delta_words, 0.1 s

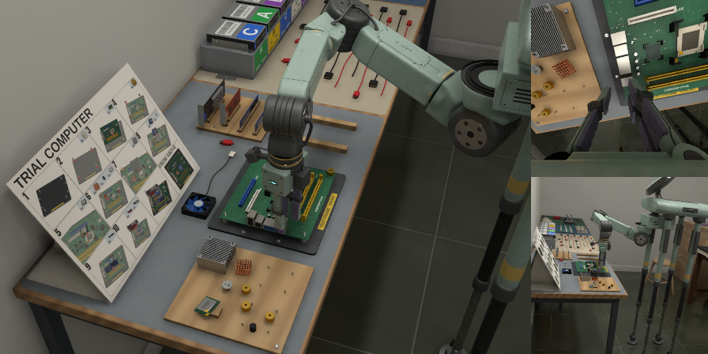R 32 861 875, 1 100 1, 54 -1 84, 28. Base. Camera 936, 0 65 76, 100 1 0

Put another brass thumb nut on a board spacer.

R left 30 down 1 near 54 tipnear 1 ccw 15 tipleft 1 B500500500
